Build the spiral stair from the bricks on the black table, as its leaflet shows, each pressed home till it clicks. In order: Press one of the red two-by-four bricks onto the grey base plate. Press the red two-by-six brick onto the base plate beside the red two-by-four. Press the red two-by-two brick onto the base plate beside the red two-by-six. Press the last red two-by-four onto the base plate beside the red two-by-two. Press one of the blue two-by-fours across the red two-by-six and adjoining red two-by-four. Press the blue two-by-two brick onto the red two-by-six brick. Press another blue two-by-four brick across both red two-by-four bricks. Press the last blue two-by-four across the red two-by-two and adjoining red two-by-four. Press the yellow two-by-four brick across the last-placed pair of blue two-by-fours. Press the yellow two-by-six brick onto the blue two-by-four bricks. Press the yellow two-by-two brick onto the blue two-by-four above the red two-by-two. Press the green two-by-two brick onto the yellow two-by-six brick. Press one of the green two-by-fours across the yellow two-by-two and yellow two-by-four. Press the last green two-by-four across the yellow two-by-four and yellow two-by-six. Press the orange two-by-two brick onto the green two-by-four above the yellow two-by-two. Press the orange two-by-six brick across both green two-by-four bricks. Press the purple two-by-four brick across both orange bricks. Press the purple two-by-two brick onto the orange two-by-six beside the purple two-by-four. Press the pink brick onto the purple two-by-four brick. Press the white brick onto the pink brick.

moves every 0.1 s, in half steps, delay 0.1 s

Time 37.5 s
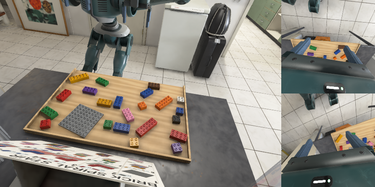C544 R429560467500600499595500468110e363516501 L502569453500600499595500469110e563539492

hold
B501501500
B505505501
B509510501
B514515502
B518519502
B522523503
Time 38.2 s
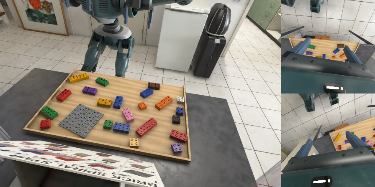C544 R432559463500600499595500469110e365516496 L505569449500600499595500469110e566539488

B525527503
B528531504
B531533504
B532535504
B533536504
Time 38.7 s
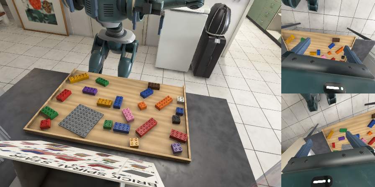C544 R443559444500600499595500470110e376516477 L517569432500600499596500471110e577539471

B534537505
B535537505
B534536504
B532534504
B530532504
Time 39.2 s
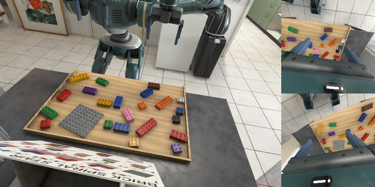C544 R458560420500600500596500471110e391516452 L532569409500600499596500472110e592539449

B528530504
B525527504
B522524503
B518520502
B514515502
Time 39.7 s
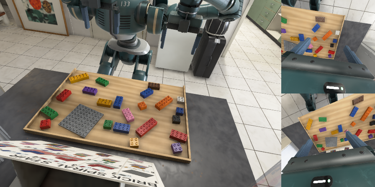C544 R471560402500600500596500473110e403516432 L545569391500600500596500474110e604539432

B510510501
B505505501
hold
hold
hold
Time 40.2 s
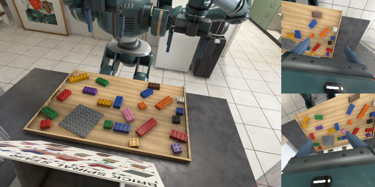C544 R475560396500600500596500473110e407516426 L549569386500600500597500474110e607539427

hold
hold
hold
R482522496500500500460 L489522483500506500460e494502486
R462546490500502500460 L476546465500514500460e486502469
R445566485501504499460 L464566448501520499460e477496458
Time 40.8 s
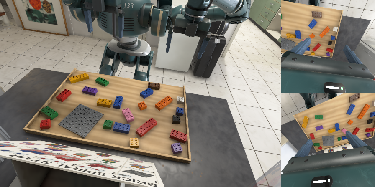C544 R473561396500600499596500473110e405517426 L548571385500600499596500472110e607539426

R436578485501504499460 L457576438500522500500e469490449
R431584482500504500460 L453582434499524501500e463494444
R431584482500504500460 L453584434499526501460e460500441
R431584482 L454584432499526501460e453500439
R431582482500502500500 L454584432499524501460e446500438
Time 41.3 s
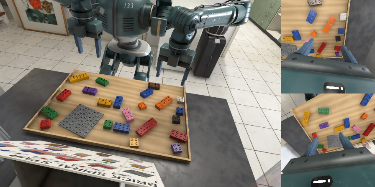C544 R456582391501600500595499470065e390528427 L537591368500600500588500453084e598537412

R431582482500504500500 L454584432499524501467e440506438
R432584483499504501500 L456584434499526501500
R432584483499504501500 L459578437497524500500
R433582482500504500500 L463568444497520500500
R436576482500504500500 L470552456499516501500
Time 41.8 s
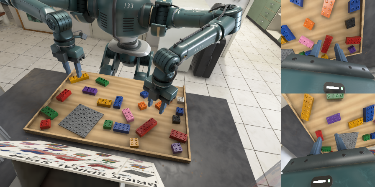C544 R437606387500600500594500467043e377541431 L524614350500600501575500434042e582540395

R445568485 L479538470499512501500
R458552489500502500500e485522510 L489524483
R469538492e492514506 L497514494
R484524496e497506503 L501508499
R496516499e500506500 Le497496500
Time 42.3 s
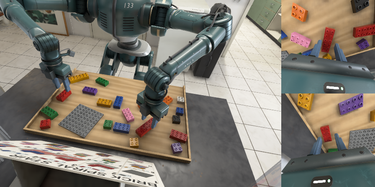C544 R423622383500600500594500465043e372550434 L519624343500600500569500427042e574545389

hold
R500502500
hold
hold
R497516500499502501500
R494534500
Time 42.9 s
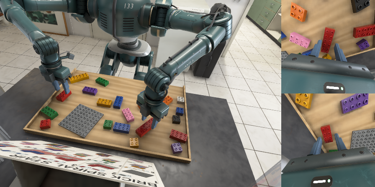C544 R423625383500600500594500465043e372550434 L519624343500600500569500427042e574544390

R497538500500502500500
R500530500
R501516501
hold
hold
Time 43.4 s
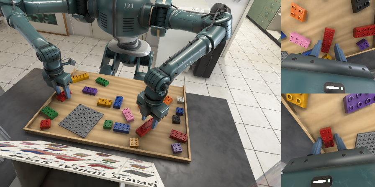C544 R422632383500600500593500463043e372554433 L519624343500600500569500427042e574544390

R500500500500500500476
hold
hold
hold
R500498500
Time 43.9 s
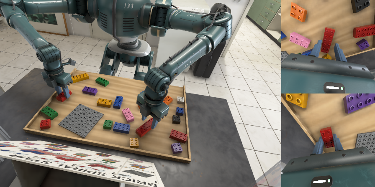C544 R422632383500600500593500463031e372554433 L519624343500600500569500427042e574544390

R500490500
R501480496
R514478474
R531480452500502500500
R541480436500504500500
